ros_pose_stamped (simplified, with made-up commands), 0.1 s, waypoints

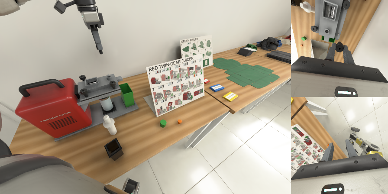R 380 -300 357, 0 1 -100, -91 -42 0, 38. L 509 377 365, 0 0 -100, 67 74 0, 24. Base. Head 18 45. Camera 117 25 513, 67 22 -71, 31 -95 0
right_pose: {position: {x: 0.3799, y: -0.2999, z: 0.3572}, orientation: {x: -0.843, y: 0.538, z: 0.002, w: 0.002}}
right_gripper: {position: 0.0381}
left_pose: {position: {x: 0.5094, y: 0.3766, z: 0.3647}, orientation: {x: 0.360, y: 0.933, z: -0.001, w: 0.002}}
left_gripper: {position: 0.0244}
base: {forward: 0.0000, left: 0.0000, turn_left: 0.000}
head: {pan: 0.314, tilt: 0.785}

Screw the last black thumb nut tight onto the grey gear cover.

right_pose: {position: {x: 0.3798, y: -0.3003, z: 0.3581}, orientation: {x: -0.845, y: 0.534, z: 0.002, w: 0.001}}
left_pose: {position: {x: 0.5094, y: 0.3766, z: 0.3147}, orientation: {x: 0.365, y: 0.931, z: 0.002, w: 0.005}}
left_gripper: {position: 0.0000}
head: {pan: 0.320, tilt: 0.785}
